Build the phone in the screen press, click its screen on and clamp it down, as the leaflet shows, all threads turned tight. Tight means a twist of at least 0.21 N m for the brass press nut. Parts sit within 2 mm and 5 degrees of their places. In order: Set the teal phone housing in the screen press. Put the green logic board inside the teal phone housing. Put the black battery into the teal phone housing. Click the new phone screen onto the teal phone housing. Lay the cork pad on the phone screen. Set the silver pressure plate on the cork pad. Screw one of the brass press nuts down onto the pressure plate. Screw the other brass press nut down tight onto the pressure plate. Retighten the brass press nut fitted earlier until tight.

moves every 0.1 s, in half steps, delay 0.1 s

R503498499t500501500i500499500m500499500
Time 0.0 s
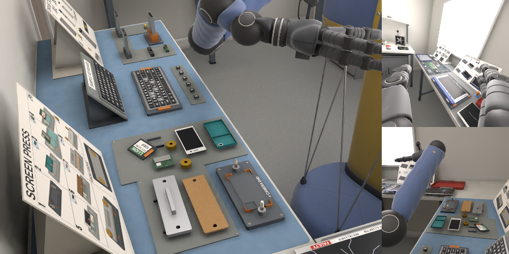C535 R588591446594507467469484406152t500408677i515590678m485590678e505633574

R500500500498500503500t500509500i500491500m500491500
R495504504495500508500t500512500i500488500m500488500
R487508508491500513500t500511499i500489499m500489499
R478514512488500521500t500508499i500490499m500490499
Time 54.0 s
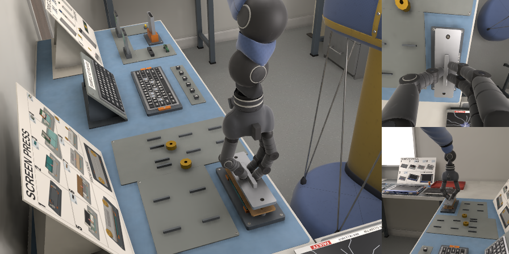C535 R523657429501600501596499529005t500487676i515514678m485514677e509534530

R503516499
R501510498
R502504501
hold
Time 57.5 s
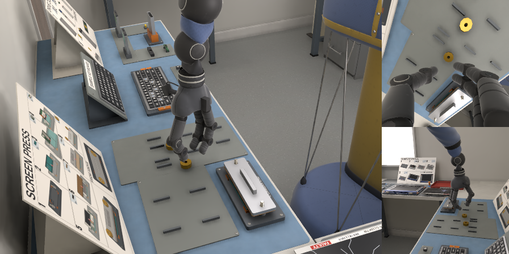C535 R488658454496600495561506579033t500471676i515527678m485527678e495522557

R487522508512490493500
R495512504507496497500
hold
hold
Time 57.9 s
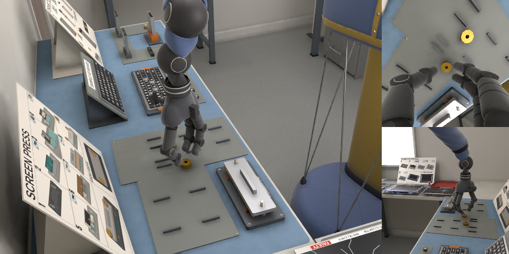C535 R486662455500600500556500583033t500471676i515527678m485527678e496525553

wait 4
R503498499
hold
hold
R503510499499502502500
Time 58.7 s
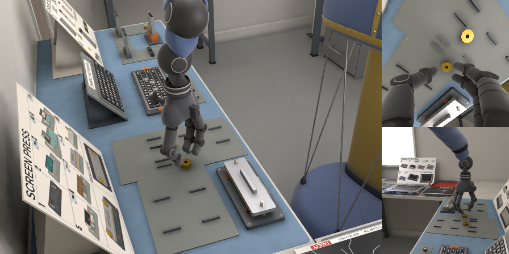C535 R486662455500600500557500582033t500471676i515527678m485527678e496525553

R502522501
R502524501500502500500
R501520498500502500500
R503516499
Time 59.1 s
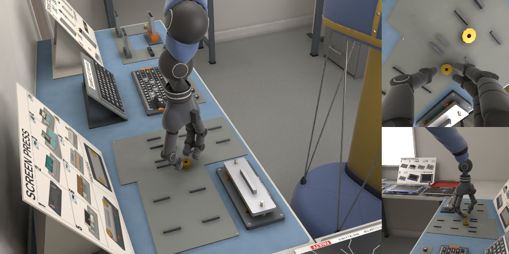C535 R486666455500600500558500582033t500471676i515527678m485527678e495528552

R503510499
R502504501
hold
hold
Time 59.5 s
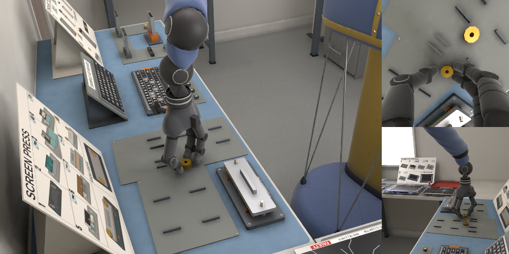C535 R486669456500600500558500581033t500471676i515527678m485527678e495530552

hold
Rt500503500i500497500m500497500
Rt500504500i500496500
Rm500496500
Rt500504500i500496500m500496500
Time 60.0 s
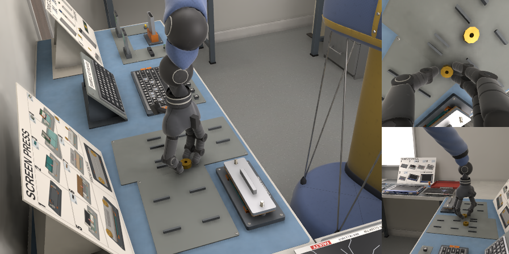C535 R485669456500600500558500581026t500475676i515524678m485524678e495530552

Rt500504500i500496500
Rm500496500
Rt500509497i500493498m500493498
Rt500520491i500485494m500485494
R503496499t500525488i500481492m500482492
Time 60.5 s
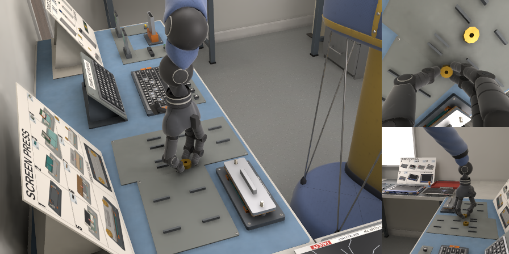C535 R485669456500600500558500581019t500479675i515520677m485521677e495530552

R503492499t500521490i500484493m500483493
R504484498t500521491i500483494m500483494
R507474497500490500500
R511466498500474500500m500482494
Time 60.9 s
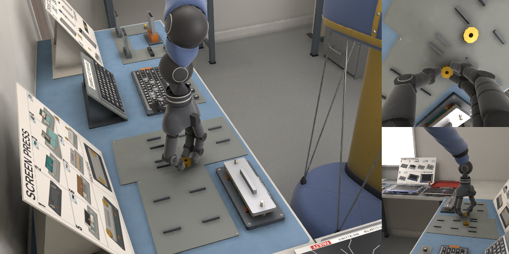C535 R486666455500600500555500583018t500480675i515520677m485520677e495528553

R518462498500456500500
R525460495500440500500
R530466494500428500500t500520492m500483494e516472487
R537470491500420500500e515476488
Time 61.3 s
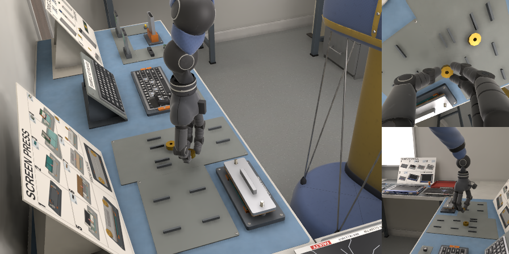C535 R491658454500600500515500599018t500480675i515520677m485520677e499519552

R543478490500412500500t500519493i500484495m500484494e523470479
R544482491500406500500t500518493i500485495
R547486490500400500500m500485495
R547486490501398498500t500517493i500487495m500486495
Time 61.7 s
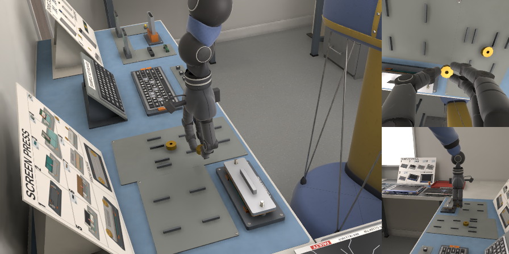C535 R500655452500600499447500585018t500479675i515520678m485520677e505509547

R545486489500396500500t500516494m500487495
R545486489500398500500t500515494i500488495
R547486490500400500500t500514495i500488496m500488496e554456461
R546488492500406500500i500489496e549464465
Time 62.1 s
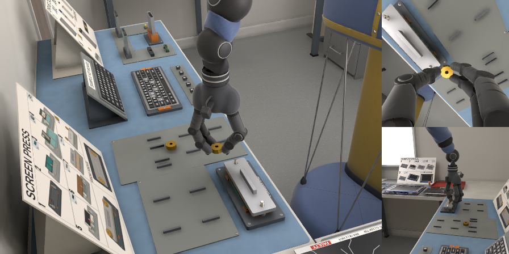C535 R510653450500600500402500522018t500479676i515520677m485520677e516498540

R542494491500412500500e521492478
R537502491501418498500e516502479
R528512494501430498500
R519514496500444500500
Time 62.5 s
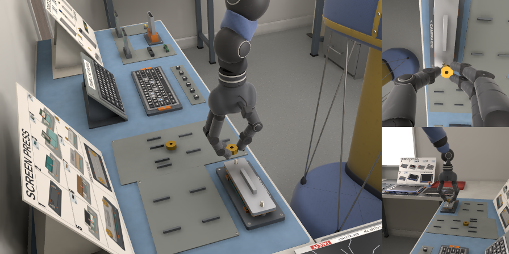C535 R517654448500600500408500461019t500479676i515520677m485520677e522495535

R512510496500462500500t500513495i500490496m500489496
R506508499500478500500
hold
R503500499498498499500
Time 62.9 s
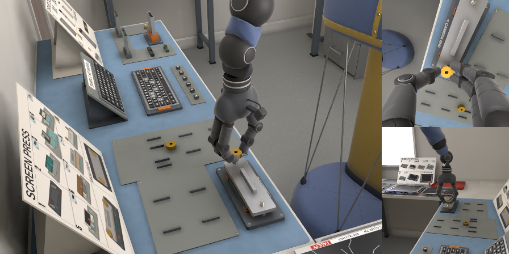C535 R518656448500600500418500443019t500479676i515520677m485520677e524495533

hold
hold
R503498499
R503502499
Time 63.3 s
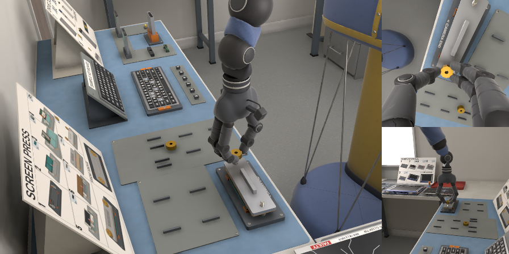C535 R519656448500600500418500443019t500479676i515520677m485520677e524495533

R503506499
R503510499
R503510499
R503510499
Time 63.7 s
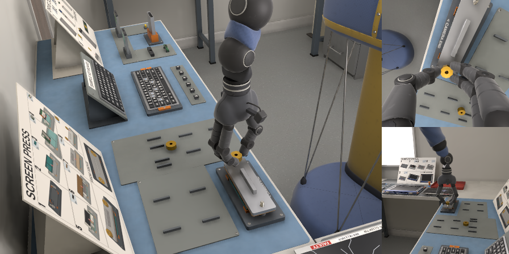C535 R519659448500600500418500443019t500479676i515520677m485520677e523497532

hold
R503500499t500514494i500489496
hold
Rt500515494m500488495
R503498499502506501500
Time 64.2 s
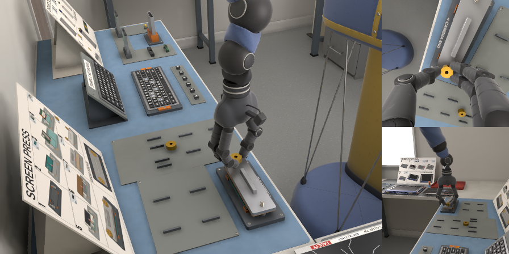C535 R518659448500600500418500443018t500479676i515519677m485520677e523497532

R504498498502544501500i500489496m500487496
R505498496500584500500t500516494i500488496m500487496
R504498498500602500500m500486495
R503500495500608500500e461546515
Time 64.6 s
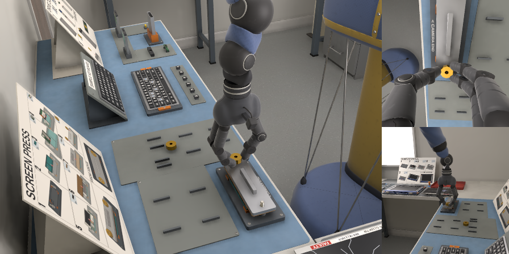C535 R519659447500600500400500493018t500479676i515519677m485520677e517503535

R503500495500606500500
R503498495499606502500
R502498497499606502500t500515494i500489496m500487495
R502500497500608500500
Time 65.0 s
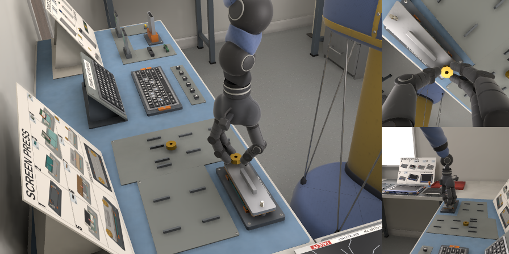C535 R518659447500600500426500567018t500479676i515520677m485521677e509512539

R501500496500604500500
R501498496500602500500t500514495m500487496e476548508
R501498498500600500500
R501500498500600500500
